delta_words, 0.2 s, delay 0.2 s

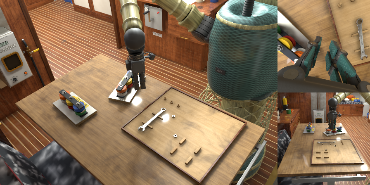R -59 683 871, -1 100 1, 15 1 -99, 22. Camera 1653, -6 64 76, 100 9 0

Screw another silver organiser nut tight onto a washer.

R right 64 down 1 near 105 tipnear 1 ccw 20
